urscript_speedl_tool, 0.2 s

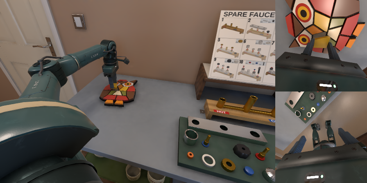R 259 86 105, 0 100 0, 71 0 -71, 110. L -139 378 629, 1 100 -1, -16 -1 -99, 45. Base. Head 45 34. Camera 437, 0 57 82, 100 0 0

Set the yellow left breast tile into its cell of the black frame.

speedl(in_tool([0.000, 0.000, 0.000, 0.00, 0.00, 0.00]), a=5) # right
rq_move(0) # right
speedl(in_tool([0.015, -0.031, 0.020, 0.01, 0.00, -0.24]), a=5) # left
rq_move(162) # left
set_base([0.000, 0.000, 0.00])
set_head([0.00, 0.00])
